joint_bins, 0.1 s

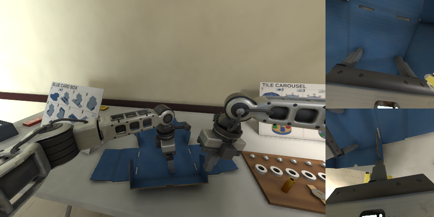R joints 107 50 -103 115 -73 75 -121, 389 -144 91, -2 21 -98, 6 -98 -21, 0. L joints 83 8 -86 73 86 -83 -22, 488 -33 16, 1 -14 -99, -100 -6 0, 95. Torso joints 243. Base. Camera 130 0 410, 91 -1 -42, -1 -100 0

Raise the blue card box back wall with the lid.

124 121 129 113 129 129 120 0 128 128 128 128 128 128 128 222 128 128 128 128
